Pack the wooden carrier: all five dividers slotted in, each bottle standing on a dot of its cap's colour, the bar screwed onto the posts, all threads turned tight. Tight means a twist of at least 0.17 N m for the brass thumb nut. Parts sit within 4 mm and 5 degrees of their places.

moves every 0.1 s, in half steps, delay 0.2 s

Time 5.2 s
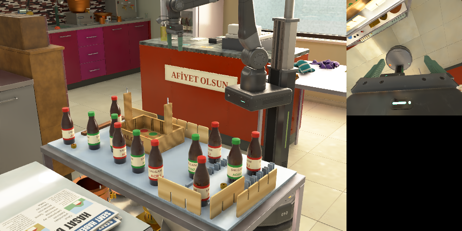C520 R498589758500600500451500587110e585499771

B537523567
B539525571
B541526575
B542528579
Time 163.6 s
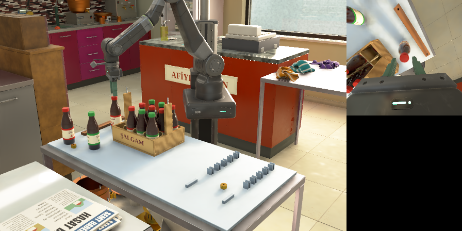C520 R424632695500600500464500593043e493513713

R503524500
R503514500
hold
hold
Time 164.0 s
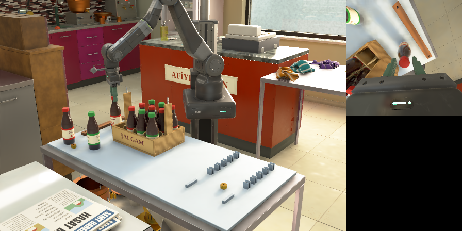C520 R424638695500600500464500593043e489515711

R502498501500500500460
R502498501500500500460
R502498501500500500460
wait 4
R503500500500500500469
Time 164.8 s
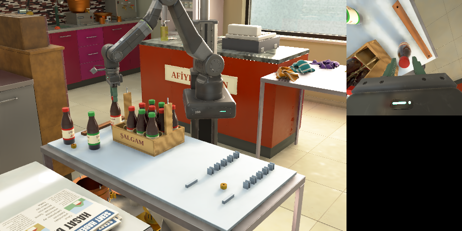C520 R424638695500600500464500593043e489515711

R503496500
R503482500
R502462501
R509438504
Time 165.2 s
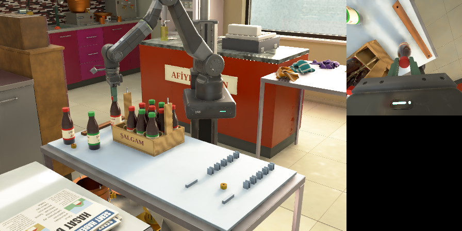C520 R424638695500600500464500593027e489515711

R519420509
R541418515499502502500
R562428520
R578440515500502500500
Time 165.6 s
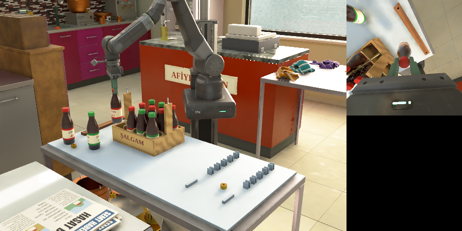C520 R426626696501600500464500593027e496510715

R586448503
R586452483500502500500
R580454464500504500500
R566464449
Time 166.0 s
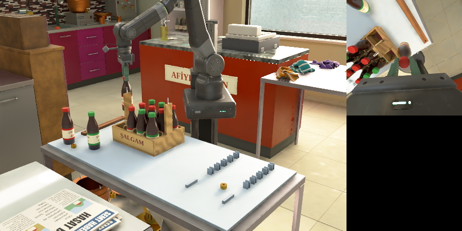C520 R441613699500600500466500594027e514501723

R552480446
R536502450500502500500
R524518460
R514530473
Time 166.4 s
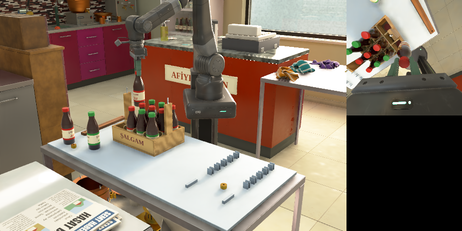C520 R456605689500600500467500595027e526498726

R508532486
R504518495
hold
hold
